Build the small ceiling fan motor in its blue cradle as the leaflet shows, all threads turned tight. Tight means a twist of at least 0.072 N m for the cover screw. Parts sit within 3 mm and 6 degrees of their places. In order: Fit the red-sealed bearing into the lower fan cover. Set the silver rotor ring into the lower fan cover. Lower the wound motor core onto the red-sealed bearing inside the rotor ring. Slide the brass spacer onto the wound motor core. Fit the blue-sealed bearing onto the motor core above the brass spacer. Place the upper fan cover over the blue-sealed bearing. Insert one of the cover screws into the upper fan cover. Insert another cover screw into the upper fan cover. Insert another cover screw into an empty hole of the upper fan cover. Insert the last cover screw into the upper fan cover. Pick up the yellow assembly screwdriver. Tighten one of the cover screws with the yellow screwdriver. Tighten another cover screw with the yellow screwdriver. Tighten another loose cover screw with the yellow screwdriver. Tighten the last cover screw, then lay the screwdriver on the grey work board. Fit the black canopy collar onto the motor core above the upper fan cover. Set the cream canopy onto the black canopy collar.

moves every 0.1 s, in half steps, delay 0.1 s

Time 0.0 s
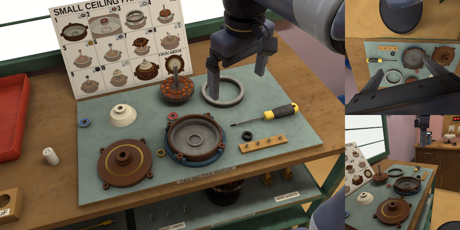C547 R526603361500600500415500447110e550524283

hold
B504503500
B514512500
B524520500
B528524500
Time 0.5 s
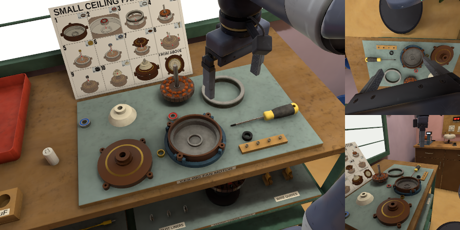C547 R520603363500600500415500447110e543524285

B522519500
B511509500
hold
hold
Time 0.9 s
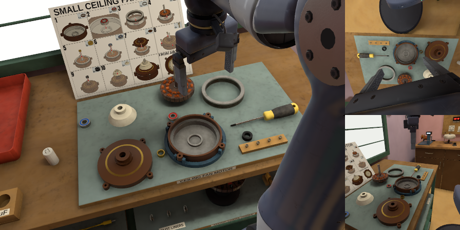C547 R512603366500600499415500447110e535524287

hold
hold
hold
hold
R500482500
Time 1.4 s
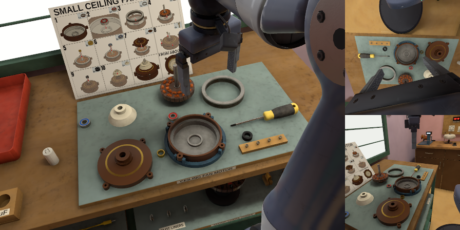C547 R512603366500600500415500447110e536524287

R498472504500500500460
R485494521500500500460
R470532539500500500460
R463560548500500500460
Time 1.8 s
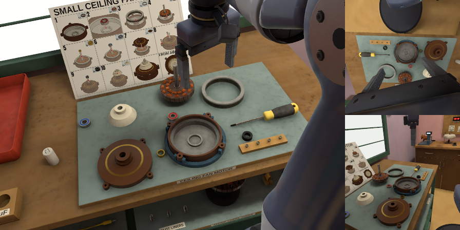C547 R510602369500600500415500447094e534525292

R463574548500500500460
R464580545501500502467
R464582545503500501500
R464580545
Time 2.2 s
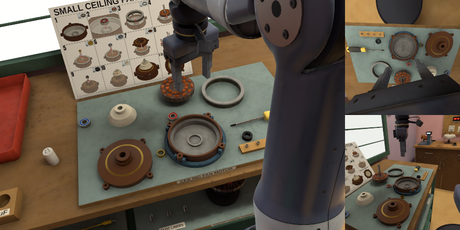C547 R502618379500600499415500447058e528528308

R462580546
R465578547
R465580547
R466582541
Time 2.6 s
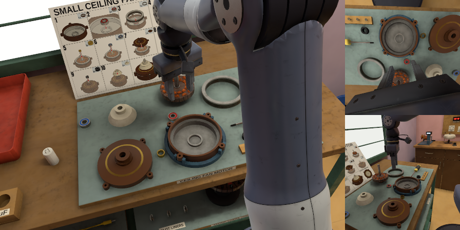C547 R494636389500600500415500447047e521536324

R470584536
R482584525
R493584511
R498568501
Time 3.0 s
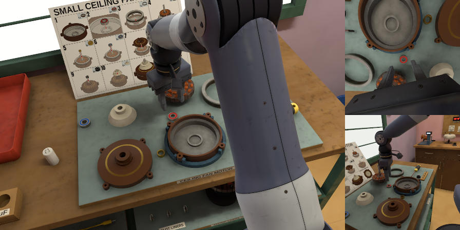C547 R488655396500600500415500447047e515545336

R500544500
R502520499
hold
hold
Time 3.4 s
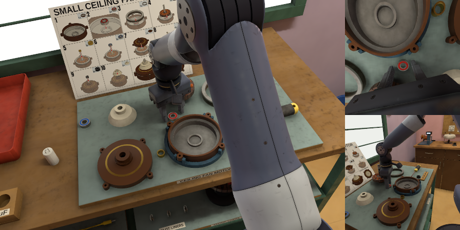C547 R488663396500600500415500447047e513548339

hold
hold
hold
R502496499
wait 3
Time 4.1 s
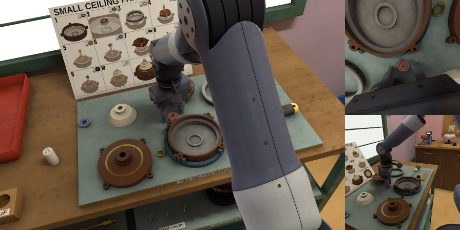C547 R488663396500600500415500447047e514548338

R500500496
R499500491500500500460
R499498494500500500460
R501498497500500500460
R502498499500500500462
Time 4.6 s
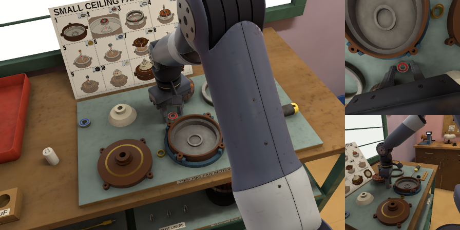C547 R488663395500600500415500447033e513547338

hold
hold
R500496500
R500484500
R501468497
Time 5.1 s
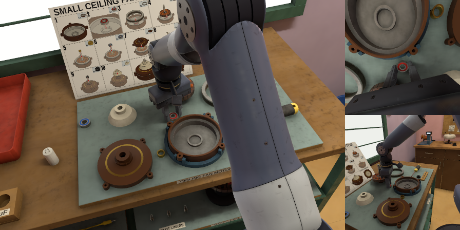C547 R488662396500600500415500447030e514547337

R505446492
R510432485
R527444463498500501500
R543466439
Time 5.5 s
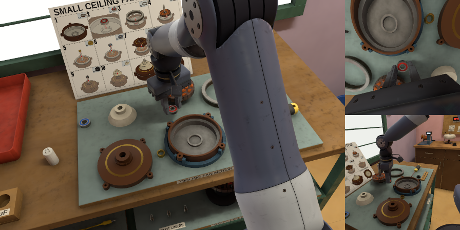C547 R489651393500600500415500447030e517540330

R551484425
R553498424
R546518433
R535534446
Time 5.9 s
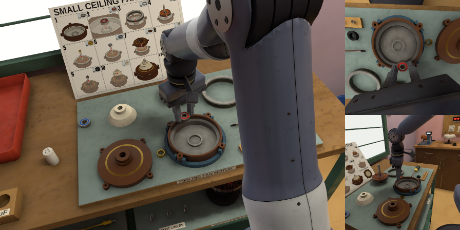C547 R500649378500600500415500447030e524533319

R521538469
R510534489
R503520498
hold
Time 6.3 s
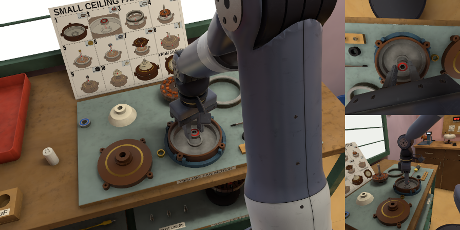C547 R504656372500600499415500447030e523534320

hold
R501508497
R501520497
R502524499
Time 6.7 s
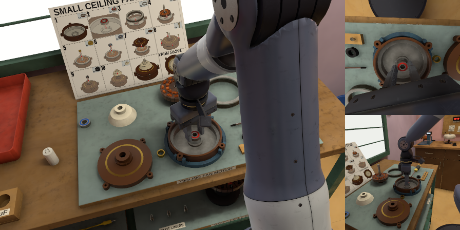C547 R504659372500600499415500447030e523535322

R500518500
R500510500
hold
hold
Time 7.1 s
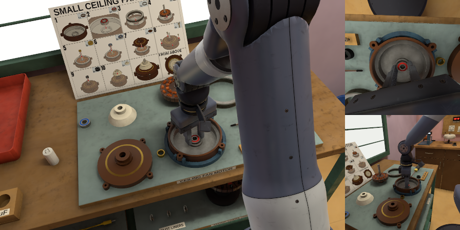C547 R504661372500600500415500447030e522536324

R502500499500500500510
hold
hold
hold
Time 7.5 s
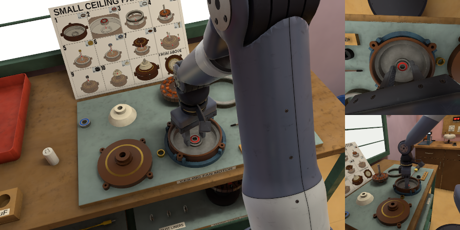C547 R504661372500600500415500447040e522536324

R502496499
R502482499
R501464502500500500530
R509448515
R519442535
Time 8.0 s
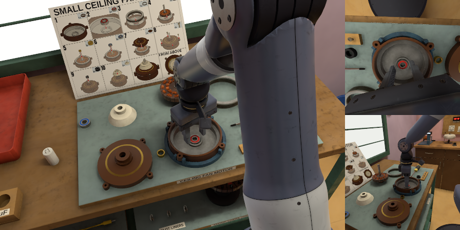C547 R504656372500600499415500447049e524533320

R531460560
R543486579
R548500588
R547502591
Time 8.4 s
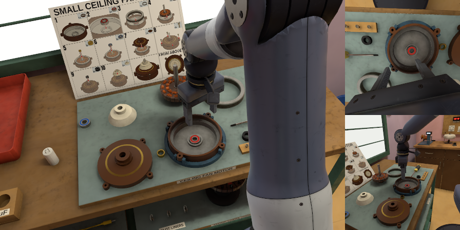C547 R511650386500600499415499447070e528536326

R546502589502500499500
R547502586
R548504588
R546510584
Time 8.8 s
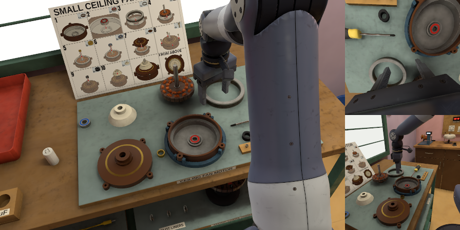C547 R522650406500600499415500447070e531545339

R534532566
R521554543
R511556522
R503540505
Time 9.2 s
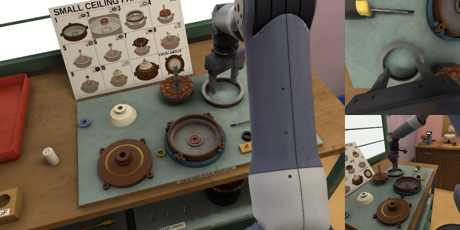C547 R528659419500600499415500447070e533554349

R502520499
R501506497
hold
hold
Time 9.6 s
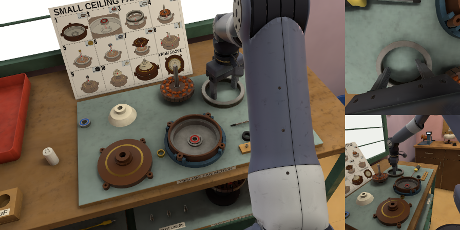C547 R528663419500600500415500447070e533555350

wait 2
R497498499
R495498499500500500524
R495498499
hold
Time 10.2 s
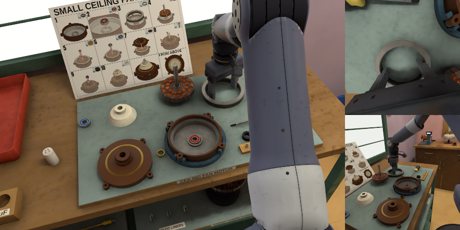C547 R528663419500600500415500447080e533555350

hold
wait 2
R502496499
R502480499
R501456497
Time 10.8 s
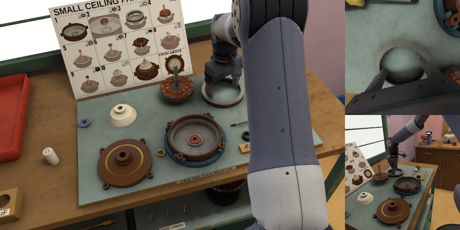C547 R527663419500600500415500447091e533555350

R496428489
R487414475
R473436444
R460472417
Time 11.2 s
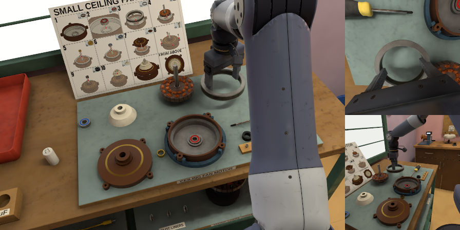C547 R525648416500600500415500447091e532546341

R452494403
R451496399
R452498400
R452498400
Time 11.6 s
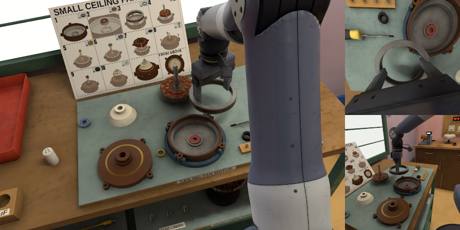C547 R515648395500600500415500447091e528537327

R454498404
R457500412
R468508435
R482514462
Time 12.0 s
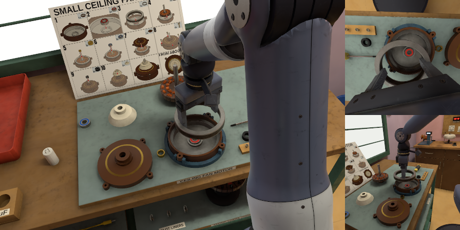C547 R505649375501600500415501447091e525532316

R492508484
hold
R502496499
hold
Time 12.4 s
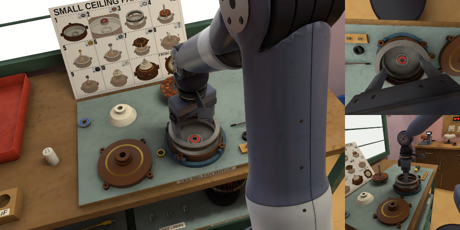C547 R503651372500600500415500447091e525532316

hold
R503504501
R503514501
R503518501
R502516499
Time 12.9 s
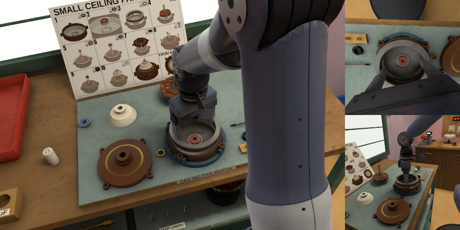C547 R504653372500600500415500447091e524533318

R502516499
R500514500
R500506500
hold
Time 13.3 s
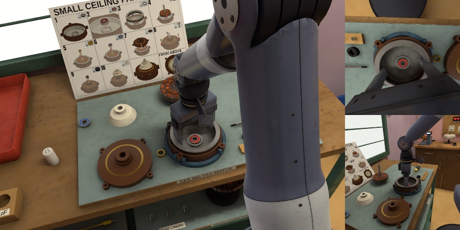C547 R504657372500600500415500447091e523534321

hold
R502498499501500502490
hold
hold
hold
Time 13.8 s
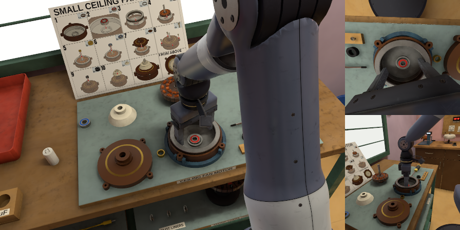C547 R504657372500600500415500447081e523534320

R500492500
R500476500
R499454505500500500460
R496434516500500500460
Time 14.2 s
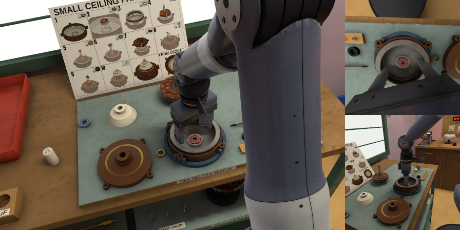C547 R504653372500600500415500447081e525532317

R490432538500500500460
R485442565500500500468
R481456581
R479462589
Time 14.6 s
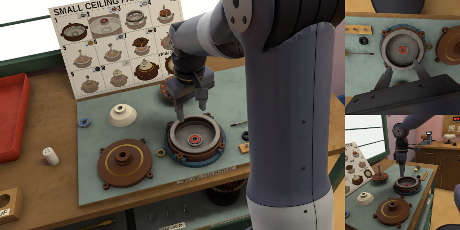C547 R501640383500600500415500447050e524533319

R479462589
R478462588
R479462585
R478462588
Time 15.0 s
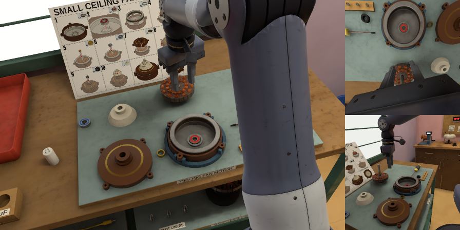C547 R496632403500600500415500447040e521540331

R480482580
R484522563
R491556543
R495576519
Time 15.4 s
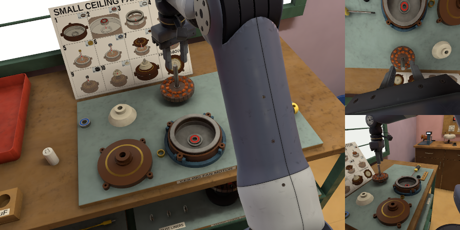C547 R492633418500600500415500447040e518550343

R499572503
R501556497
R502530499
R502510499
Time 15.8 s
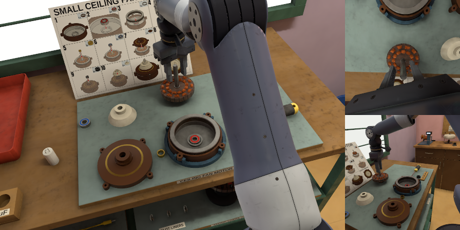C547 R492647420500600500415500447040e517554346

R501500497
hold
hold
R499498498
R497500499500500500460
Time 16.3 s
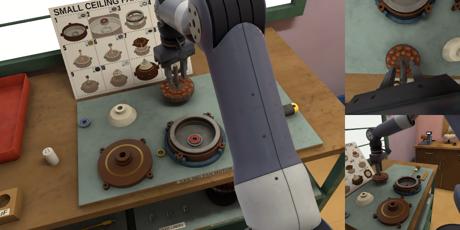C547 R492647420500600500415500447040e517554346

hold
hold
R501498497
hold
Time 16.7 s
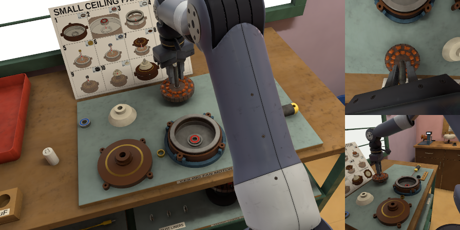C547 R491648420500600500415500447014e516554346

hold
R501494497
R501480497
R501460495
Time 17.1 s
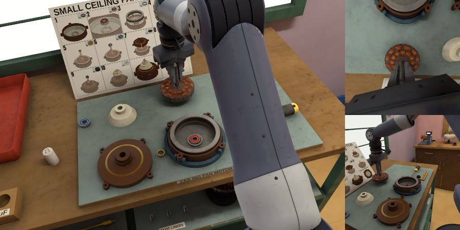C547 R491648420500600500415500447014e517554346

R506430483
R511408463
R517430434
R524464411
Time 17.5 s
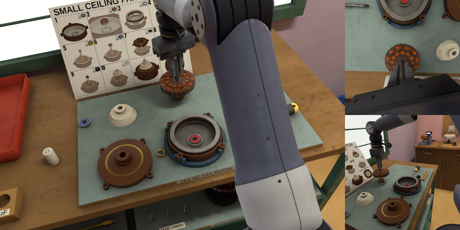C547 R493635414500600500415500447014e519545337

R527484398
R528486399
R527486398
R527488398
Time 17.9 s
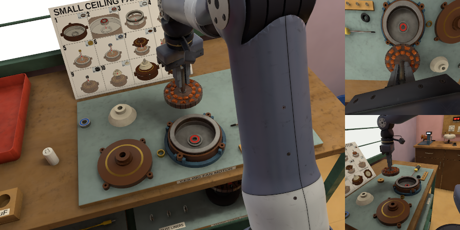C547 R498633392500600500415500447014e524533319

R525498406
R523510417
R514520450
R507526477
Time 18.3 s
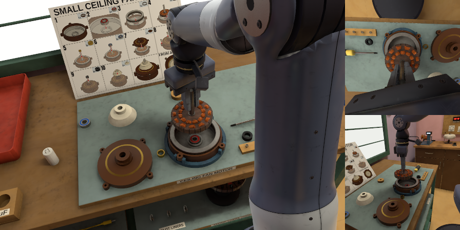C547 R503635373500600500415500447014e528528308

R502514496
R502500499
hold
R502490499
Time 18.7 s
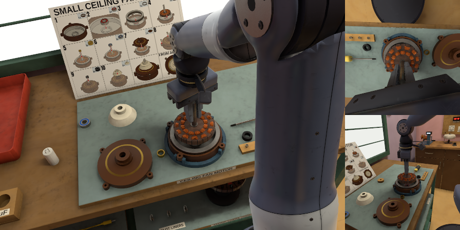C547 R503639372500600500415500447014e527529309

R502492499
R500502500
R500512500
R502516499
R502518499
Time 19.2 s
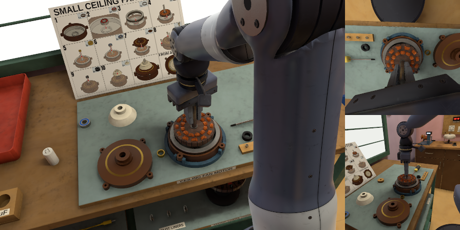C547 R503642372500600500415500447014e527529310

R501518497
R499516498
R500504500
hold
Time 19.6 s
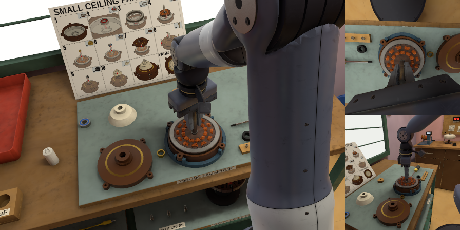C547 R503647372500600500415500447014e525531314

hold
hold
R500498500500500500520
hold
hold
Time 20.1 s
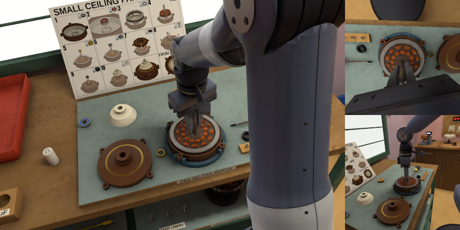C547 R503647372500600500415500447026e525531314

hold
hold
hold
R502492499
R502474499
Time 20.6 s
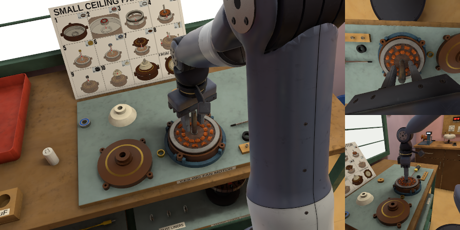C547 R503647372500600500415500447034e526531314

R502448499
R501426497
R495420496500490500500
R486430492500474500500
